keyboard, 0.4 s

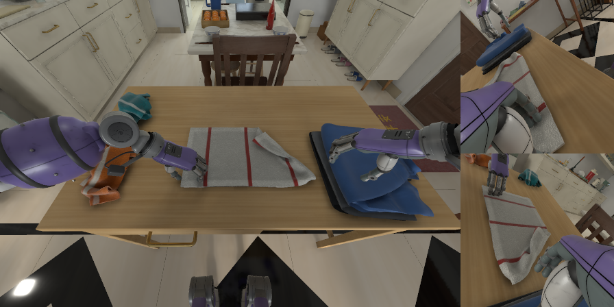R 298 344 204, 0 100 0, -71 0 70, 62, tips 15 9 124, 21 85 126, 4 85 125, -12 86 122. L -127 438 226, 1 100 1, -100 1 -1, 47, tips 15 -16 124, 21 -78 125, 4 -78 125, -13 -78 122. Base. Head 0 54. Camera 1215, 0 81 58, 100 0 0

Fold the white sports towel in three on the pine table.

R> a5 r1 w5 x4 thumb 0 5 0 index 0 -1 0 middle 0 -1 0 ring 0 -1 0 L> index 0 0 1 middle 1 -2 0
